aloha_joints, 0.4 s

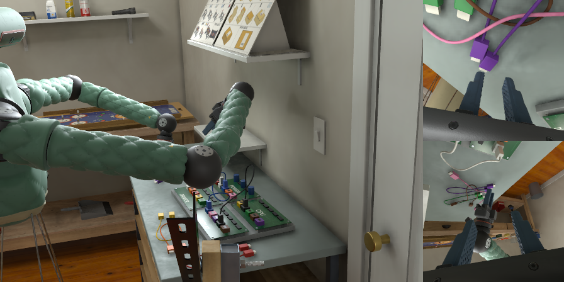R joints 75 19 -69 83 -66 85 114, 782 139 277, -43 56 -71, -79 -61 -1, 49. L joints 81 69 -101 110 -78 75 81, 624 387 53, -26 -25 -93, 70 -71 0, 27. Torso joints 777. Base. Camera 262 -1561 745, 28 92 -28, 95 -31 -5
[1.415, 1.204, -1.758, 1.925, -1.367, 1.313, 1.422, 0.24, 1.309, 0.325, -1.200, 1.441, -1.149, 1.481, 1.996, 0.44, 0.777, 0.000, 0.000, 0.000]

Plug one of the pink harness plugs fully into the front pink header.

[1.417, 1.156, -1.775, 1.777, -1.253, 1.395, 1.187, 0.13, 1.310, 0.325, -1.200, 1.442, -1.149, 1.481, 1.997, 0.44, 0.777, 0.000, 0.000, 0.000]
